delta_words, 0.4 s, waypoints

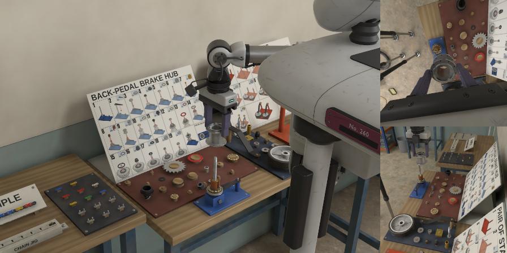R 80 713 1342, 0 100 0, -62 0 78, 62. Camera 948, 0 47 88, 100 -1 0

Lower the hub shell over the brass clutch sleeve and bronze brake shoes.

R left 2 down 44 near 37 tipaway 0 close 8
